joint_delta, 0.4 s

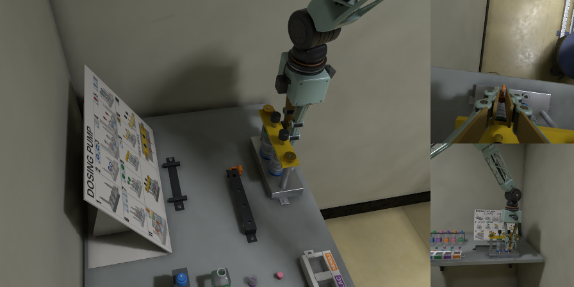R joints 73 44 101 0 36 -72, 261 -754 91, 0 1 -100, 1 100 1, 13. Torso joints 167. Base. Camera 658 -42 885, -18 -66 -73, -98 22 4

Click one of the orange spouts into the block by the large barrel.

R500501503500494498494 B500500500
